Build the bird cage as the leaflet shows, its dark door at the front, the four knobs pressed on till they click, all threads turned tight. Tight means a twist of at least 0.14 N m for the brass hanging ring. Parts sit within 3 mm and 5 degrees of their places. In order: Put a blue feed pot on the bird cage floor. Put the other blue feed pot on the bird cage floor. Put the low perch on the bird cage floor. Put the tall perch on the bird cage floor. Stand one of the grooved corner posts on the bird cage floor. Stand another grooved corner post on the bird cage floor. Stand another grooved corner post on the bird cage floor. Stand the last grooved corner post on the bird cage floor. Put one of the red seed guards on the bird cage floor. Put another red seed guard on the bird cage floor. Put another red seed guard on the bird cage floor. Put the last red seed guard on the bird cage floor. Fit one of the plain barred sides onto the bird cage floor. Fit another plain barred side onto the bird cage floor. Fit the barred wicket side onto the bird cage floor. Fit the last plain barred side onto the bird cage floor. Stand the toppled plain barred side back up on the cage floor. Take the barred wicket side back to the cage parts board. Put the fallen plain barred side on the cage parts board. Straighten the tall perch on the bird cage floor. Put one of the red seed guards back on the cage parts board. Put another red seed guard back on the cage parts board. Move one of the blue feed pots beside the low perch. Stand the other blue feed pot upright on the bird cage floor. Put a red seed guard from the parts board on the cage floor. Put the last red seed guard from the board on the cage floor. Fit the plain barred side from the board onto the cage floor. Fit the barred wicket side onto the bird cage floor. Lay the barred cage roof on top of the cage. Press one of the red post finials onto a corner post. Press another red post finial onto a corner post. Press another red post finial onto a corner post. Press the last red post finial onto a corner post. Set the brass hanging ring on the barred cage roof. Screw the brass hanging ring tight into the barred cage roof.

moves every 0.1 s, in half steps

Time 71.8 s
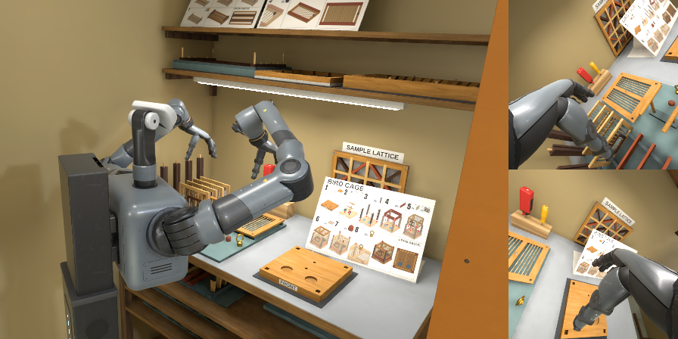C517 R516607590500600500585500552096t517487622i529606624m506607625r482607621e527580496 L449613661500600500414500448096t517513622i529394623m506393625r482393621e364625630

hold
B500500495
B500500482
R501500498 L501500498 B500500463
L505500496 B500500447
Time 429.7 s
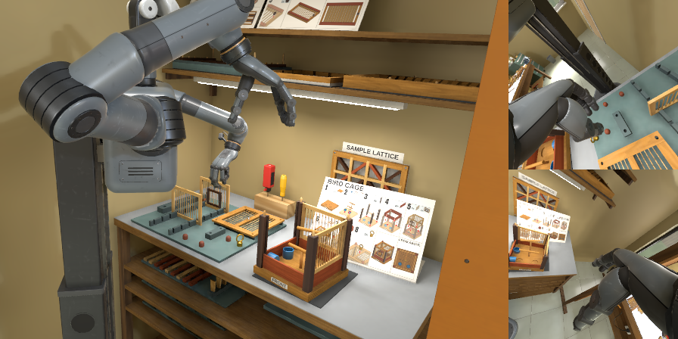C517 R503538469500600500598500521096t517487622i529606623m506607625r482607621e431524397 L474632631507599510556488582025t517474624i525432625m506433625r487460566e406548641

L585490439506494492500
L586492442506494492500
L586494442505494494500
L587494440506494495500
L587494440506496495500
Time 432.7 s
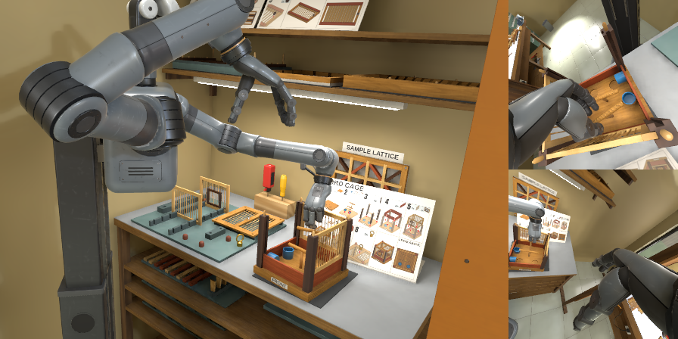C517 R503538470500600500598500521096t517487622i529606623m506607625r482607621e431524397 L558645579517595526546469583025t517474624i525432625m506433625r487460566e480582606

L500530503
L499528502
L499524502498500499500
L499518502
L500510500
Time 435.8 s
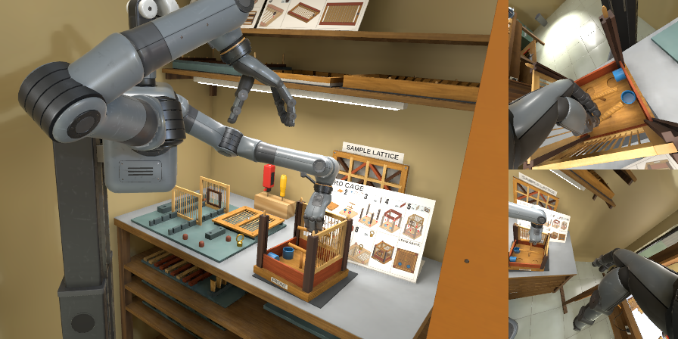C517 R503538469500600500598500521096t517487622i529606623m506607625r482607621e431524397 L558651577518593531546464581000t516459622i524448624m506447623r487459563e481583603

Lm500499500
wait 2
L500504500500502503500
L498504499500504503500
L498506499500506500500
L499506502500506500500
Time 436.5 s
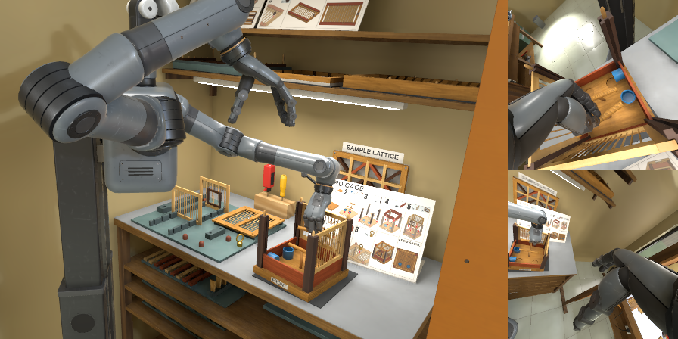C517 R503538469500600500598500521096t517487622i529606623m506607625r482607621e431524397 L558651576518593531548464580000t516459622i524448624m506446623r487459563e481583602

L498504503500506500500
L499504502499508502500
L499504502499506502500
L500504500500506500500
L500504500500506500500
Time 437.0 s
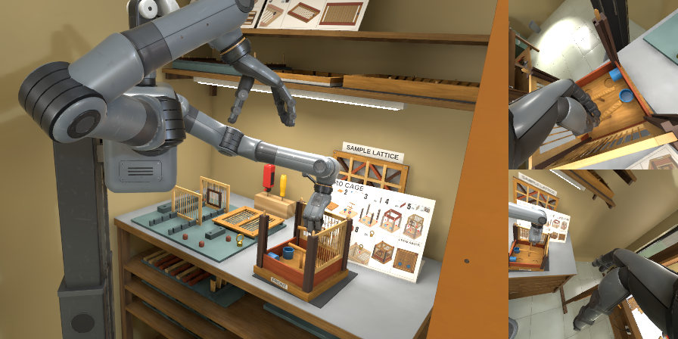C517 R503538469500600500598500521096t517487622i529606623m506607625r482607621e431524397 L558651577520593530553464577000t516459622i524448624m506446623r487459563e481583602

L499504502499506502500
L499504502499508502500
L500504500500508500500
L500504500500506500500
L499504502500506500500
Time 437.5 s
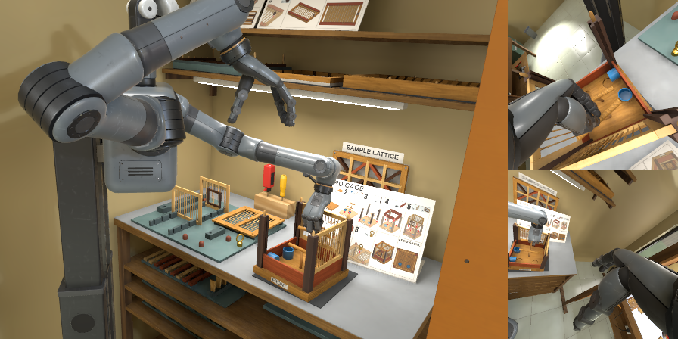C517 R503538469500600500598500521096t517487622i529606623m506607625r482607621e431524397 L558650577522593528557464574000t516460622i524448624m506446623r487459563e482582602

L499504502500506500500
L499504502499506502500m500501500
L499504502499506502500
L500504500500506500500
L500504500500508500500
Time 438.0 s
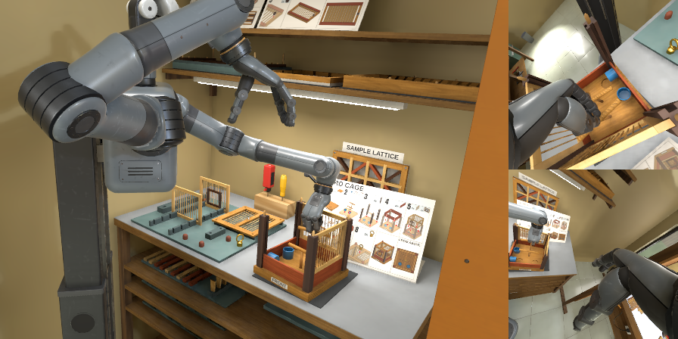C517 R503538469500600500598500521096t517487622i529606623m506607625r482607621e431524397 L558650577524593527561464570000t517460622i524448624m506447623r487459563e482582602

L499504502500508500500
L499504502500506500500
L500504503500506503500
hold
L500504500500502500500
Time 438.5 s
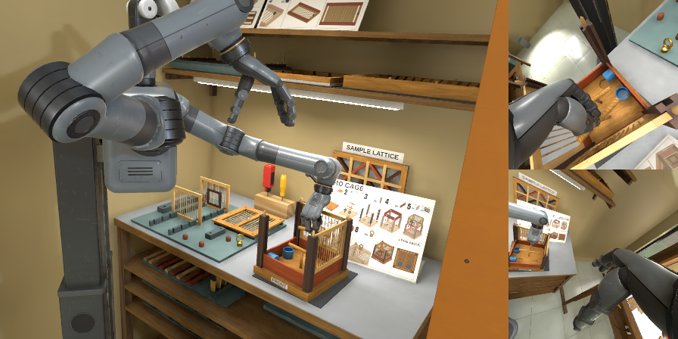C517 R503538469500600500598500521096t517487622i529606623m506607625r482607621e431524397 L558650577524594526565465567000t517460622i524448624m506447623r487459563e482582602

hold
hold
hold
Lt501499500i500501500m500498500r500500501
L502504501t500505501i501494501m500493501r500500502
Lt500512501i501489501m500488501r500501503
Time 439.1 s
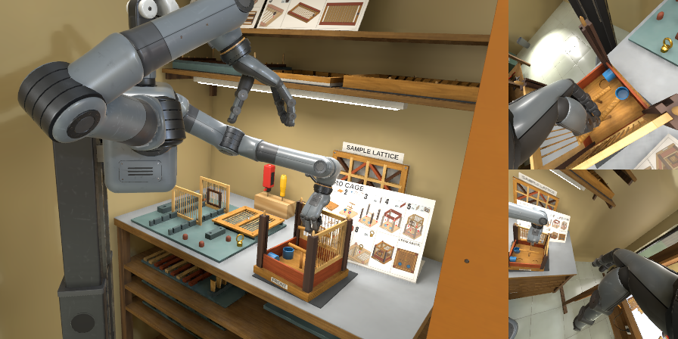C517 R503538469500600500598500521096t517487622i529606623m506607625r482607621e431524397 L558650577525593526565464567000t517460622i524447624m506444624r487459564e482582602

Lt500514501i501486500m500488501r500501503
Lt500513501i501488500
Lt500506500i501494500r500500501
Lt500502500
hold
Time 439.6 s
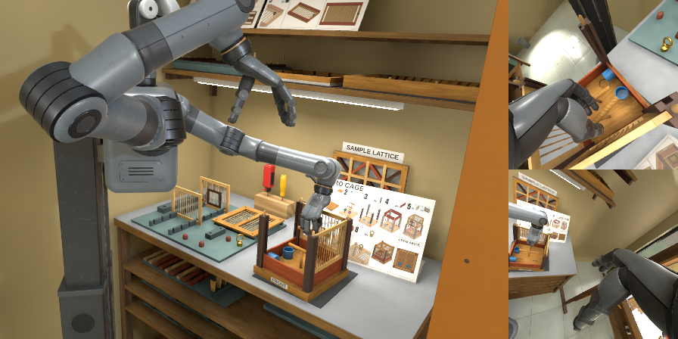C517 R503538470500600500598500521096t517487622i529606623m506607625r482607621e431524397 L558651577524593526565464567026t517475623i525432625m506432625r487460567e482582602

hold
hold
hold
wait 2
L500500500499496502500
L502500501499492502500
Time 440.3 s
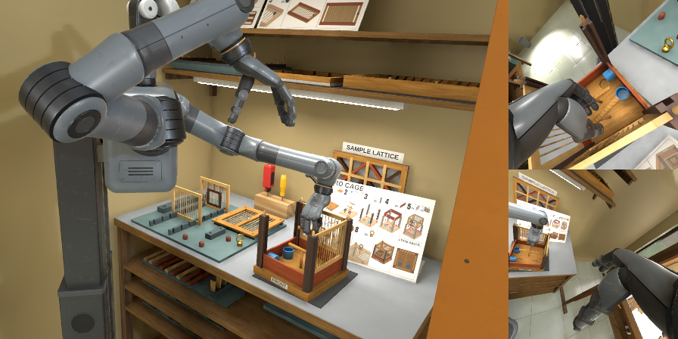C517 R503538469500600500598500521096t517487622i529606623m506607625r482607621e431524397 L558651577523594526564465568026t517475624i525432625m506432625r487460567e482582602

L503500502499490502500
L502500501497490500500
L502502501497490500500
L500502503499490502500
L502500501499490502500
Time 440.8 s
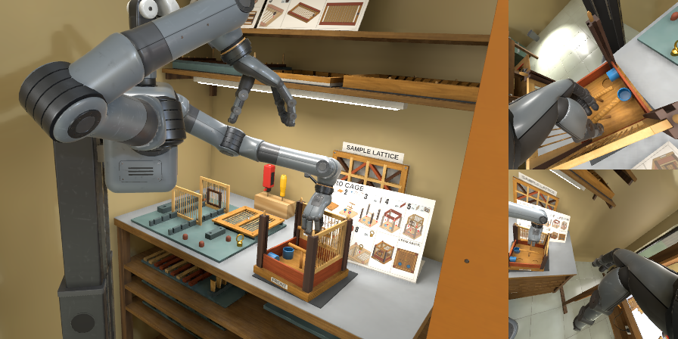C517 R503538470500600500598500521096t517487622i529606623m506607625r482607621e431524397 L558651577520594527557467575026t517475624i525432625m506432625r487460567e482582601

L503500502499492502500
L503500502497492500500
L502500501497490500500
L500506503499492502500
L500510503500496500500
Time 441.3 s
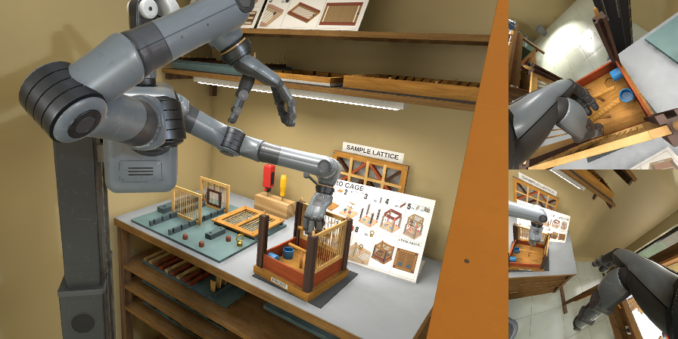C517 R503538469500600500598500521096t517487622i529606623m506607625r482607621e431524397 L559652578517595526552469580026t517475624i525432625m506432625r487460567e483582601

L500508500500498500500
hold
hold
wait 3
L500500503
hold
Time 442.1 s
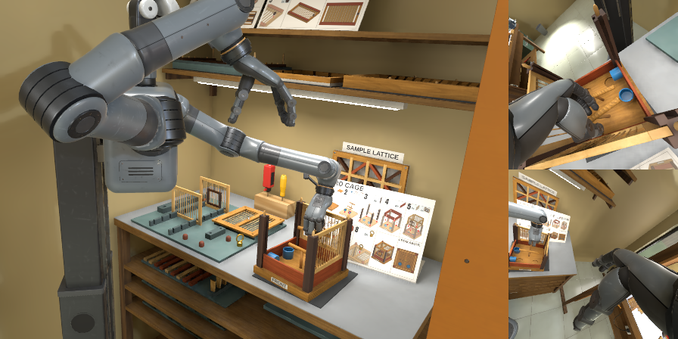C517 R503538469500600500598500521096t517487622i529606623m506607625r482607621e431524397 L559653578516595526551469580026t517475624i525432625m506432625r487460567e483583600

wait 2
Lt500494500i499506500m500505500
hold
Li499506500m500505500
Lt500496500i499506500m500505500
Lt500496500i499506500m500505500
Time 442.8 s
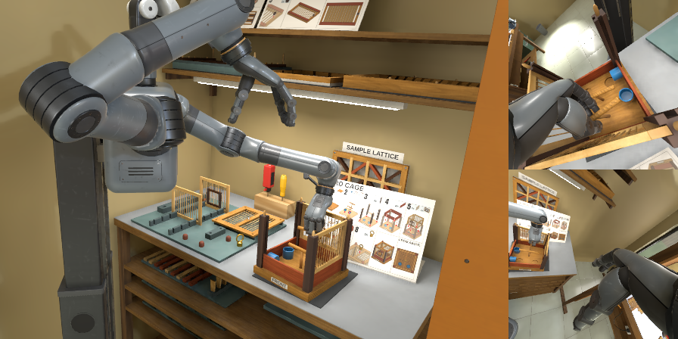C517 R503538469500600500598500521096t517487622i529606623m506607625r482607621e431524397 L559653578516595526551469580014t517469624i525439625m506438625r487460567e483583600

Lt500496500m500505500
Lt500496500i500501499m500505500
Lt501495498i500506498m500503498
Lt502482494i499512496m500508496r500500498
Lt503472487i499518493m500513492r500500497
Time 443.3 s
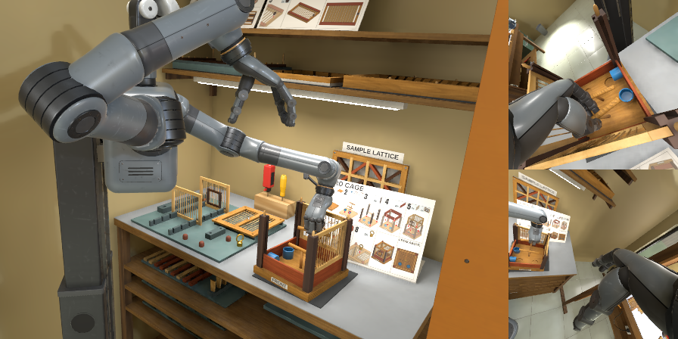C517 R503538469500600500598500521096t517487622i529606623m506607625r482607621e431524397 L559653578516595526551469580007t517465623i524442625m506442624r487460566e483583600

Lt504469485i498519492m500515492
Li498520492m500515492r500500497
Lr500500497
Lt504470486r500500497
Lr500500497
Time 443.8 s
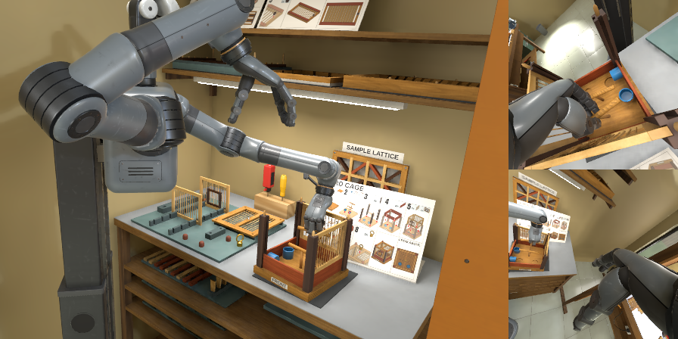C517 R503538469500600500598500521096t517487622i529606623m506607625r482607621e431524397 L559653578516595526551469580005t516464623i524442625m506443624r487460561e483583600

hold
L500498500501504498500t505470486r500499497
L500498500501506498500
L498498499501506498500
L498498499501506498500r500499499
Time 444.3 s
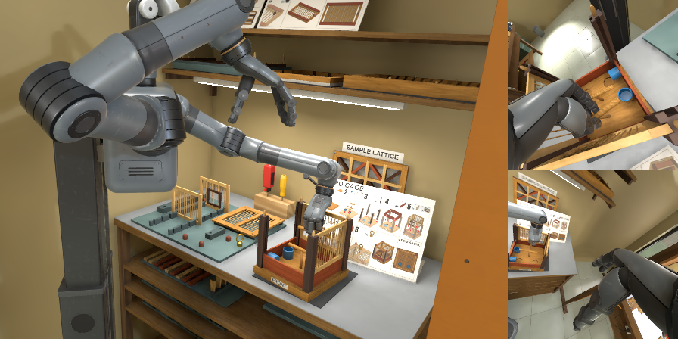C517 R503538469500600500598500521096t517487622i529606623m506607625r482607621e431524397 L559653578518595527554468578005t517464623i524442625m506443624r487459558e482583600

L498498499501506498500
L498498499500506500500
L498500499500506500500r500499499
L500500497503506500500
L498498499503506500500
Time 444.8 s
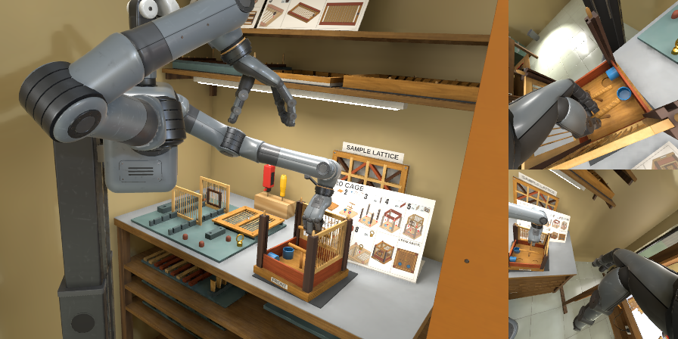C517 R503538469500600500598500521096t517487622i529606623m506607625r482607621e431524397 L559653577520594527558467574005t516464623i524442625m506443624r486457556e483583600

L498498499501506498500
L498500499501506498500
L498502499500506500500
L498500499500506500500
L498500499501506498500
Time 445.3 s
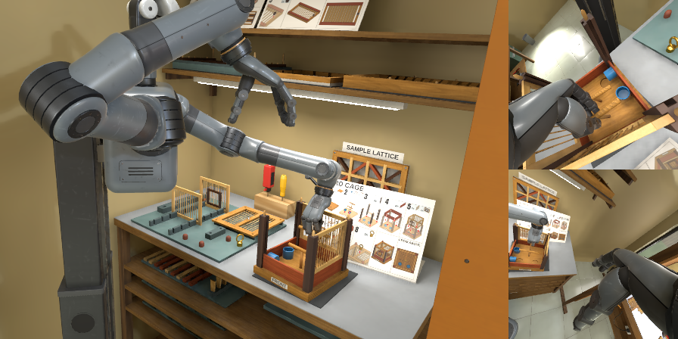C517 R503538469500600500598500521096t517487622i529606623m506607625r482607621e431524397 L558653577522594526562466570005t516464623i524442625m506443624r486457556e482583600

L500500500501506498500
L498500499501506498500
L498498499501506498500
hold
L500500500500502500500
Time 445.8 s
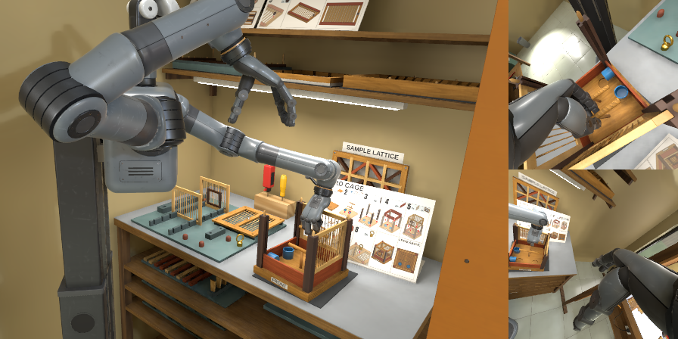C517 R503538469500600500598500521096t517487622i529606623m506607625r482607621e431524397 L558653577524593526565464567005t516464623i524442625m506443624r486457556e482583601

hold
hold
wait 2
L498502499
L498502499503502500500
L500504497
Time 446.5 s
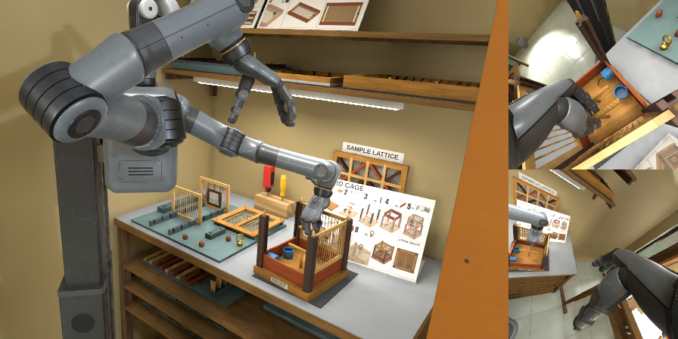C517 R503538470500600500598500521096t517487622i529606623m506607625r482607621e431524397 L558653577525593527566464566005t516465623i524442625m506443624r486457556e482583601

L500504497
hold
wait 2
Lt502484494i499510496m500508496
Lt500499500i500501500m500501500
Lt500501500i500499500m500499500
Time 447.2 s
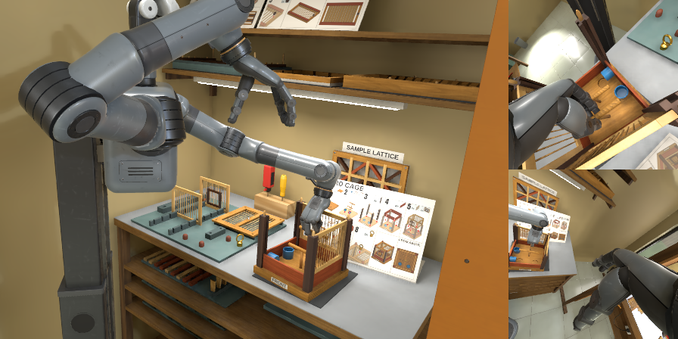C517 R503538469500600500598500521096t517487622i529606623m506607625r482607621e431524397 L558653576525593527566464566008t516467623i524442625m506442624r486457556e482583600

Lt500501500i500498500m500498500
Li500497500m500497500
Lt500502500i500497500m500497500
Lt500507500i501491500m500493500r500501504
Lt501506500i501493499r500501505
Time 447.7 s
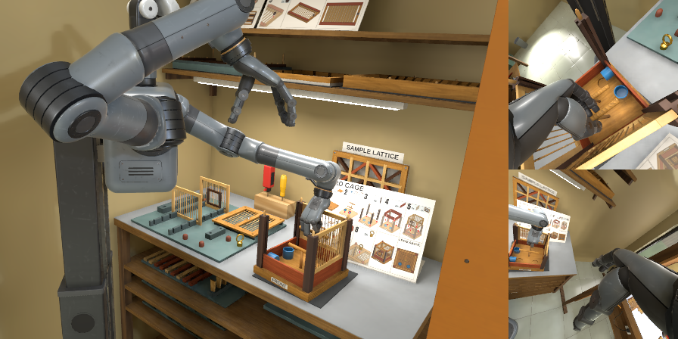C517 R503538469500600500598500521096t517487622i529606623m506607625r482607621e431524397 L558654577525593527566464566019t516471623i525435625m506436624r487458558e482583600

Li500496499r500501505
Lr500501505
L500488500r500501505e500490507
L500468500r500501504
L498452499
